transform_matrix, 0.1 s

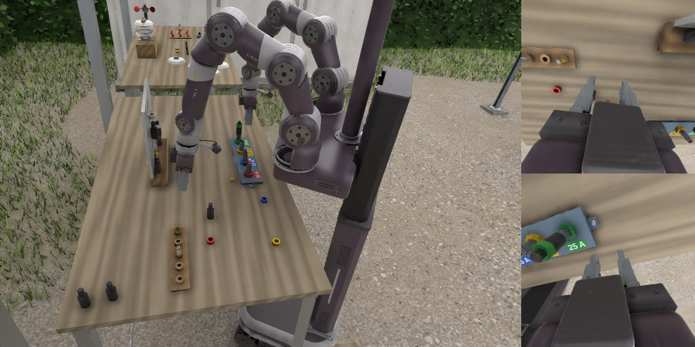R 399 -297 83, -1 1 -100, 47 -89 -1, 34. L 390 257 122, 13 5 -99, 42 -91 1, 47. Base. Camera -107 1007 815, 25 -77 -59, -93 -36 8
right matrix: 0.885 0.465 -0.005 0.399 0.465 -0.885 0.007 -0.297 -0.001 -0.009 -1.000 0.083; gripper: 0.034
left matrix: 0.899 0.420 0.126 0.390 0.418 -0.907 0.046 0.257 0.133 0.011 -0.991 0.122; gripper: 0.047
base: 0.000 0.000 0.000

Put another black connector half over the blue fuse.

right matrix: 0.885 0.465 -0.004 0.399 0.465 -0.885 0.007 -0.297 -0.001 -0.008 -1.000 0.083
left matrix: 0.895 0.423 0.143 0.401 0.418 -0.906 0.064 0.314 0.157 0.002 -0.988 0.120
